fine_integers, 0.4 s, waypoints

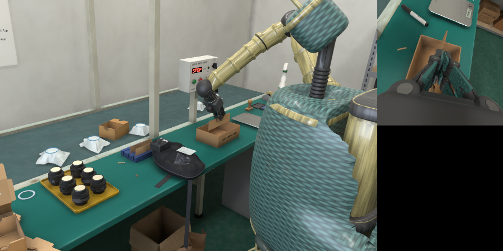R 674 -310 892, 9 -66 -74, -99 -14 0, 2. Base. Camera -348 876 1462, 67 -63 -38, -67 -74 4
67393,-31013,89199,19352,-16735,7433,170,0,0,0

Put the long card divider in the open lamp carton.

67433,-30854,84916,19371,-16735,7439,28,-6,0,1
